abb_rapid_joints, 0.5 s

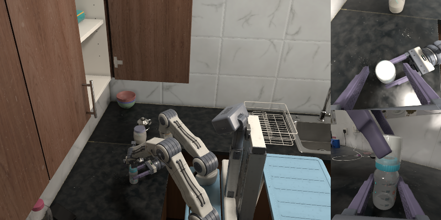R joints 43 61 128 101 87 -8, 692 -247 55, 81 59 -9, 59 -81 0, 50. L joints -39 36 95 53 25 102, 687 -251 131, 19 -59 -78, -95 -31 0, 80. Torso joints 700. Camera 333 1096 1305, 11 -86 -51, -99 -12 0
T_ROB_R: MoveAbsJ [43.4,60.7,127.6,101.2,86.6,-8.2], vmax, fine, tool0;
T_ROB_R: g_MoveTo 49.6;
T_ROB_L: MoveAbsJ [-39.1,35.8,95.2,53.3,24.7,102.3], vmax, fine, tool0;
T_ROB_L: g_MoveTo 80.0;
Set_torso [699.8];

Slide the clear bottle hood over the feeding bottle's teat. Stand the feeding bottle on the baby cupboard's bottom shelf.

T_ROB_R: MoveAbsJ [42.6,53.1,131.1,101.8,85.8,-4.1], vmax, fine, tool0;
T_ROB_R: g_MoveTo 39.7;
T_ROB_L: MoveAbsJ [-32.3,18.2,115.9,64.9,25.2,88.5], vmax, fine, tool0;
